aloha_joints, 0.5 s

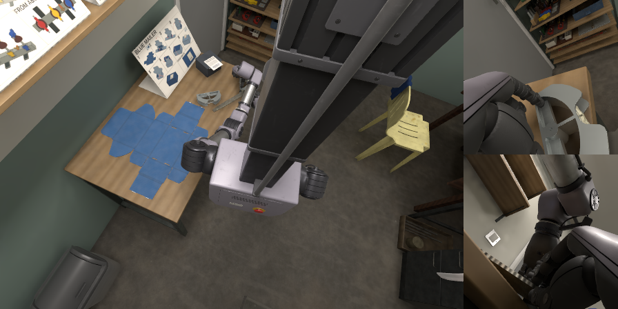R joints 32 -10 49 126 -62 -127, 638 89 837, 61 79 -7, -1 9 100, 0, tips 15 39 123, 21 53 125, 5 53 125, -11 53 121, -29 50 109. L joints 50 -18 60 -29 -77 26, 713 141 855, 1 0 -100, -95 -31 -1, 55, tips 16 -1 125, 25 -99 126, 5 -43 74, -11 -40 66, -27 -37 60. Torso joints 317. Base. Camera -300 98 1940, 43 -1 -90, 20 -97 10
[0.865, -0.313, 1.052, -0.506, -1.341, 0.459, 0.57, 0.016, -0.001, 0.125, 0.025, -0.099, 0.126, 0.005, -0.043, 0.074, -0.011, -0.040, 0.066, -0.027, -0.037, 0.060, 0.557, -0.169, 0.855, 2.204, -1.086, -2.222, 0.00, 0.015, 0.039, 0.123, 0.021, 0.053, 0.125, 0.005, 0.053, 0.125, -0.011, 0.053, 0.121, -0.029, 0.050, 0.109, 0.317, 0.000, 0.000, 0.000]

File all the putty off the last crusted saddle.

[0.836, -0.320, 1.068, -0.525, -1.321, 0.464, 0.84, 0.018, 0.017, 0.120, 0.027, -0.114, 0.121, 0.005, -0.043, 0.074, -0.011, -0.040, 0.066, -0.027, -0.038, 0.059, 0.622, -0.151, 0.747, 2.245, -1.117, -2.258, 0.00, 0.022, 0.074, 0.104, 0.019, 0.034, 0.116, 0.005, 0.042, 0.118, -0.011, 0.049, 0.119, -0.029, 0.050, 0.109, 0.317, 0.000, 0.000, 0.000]
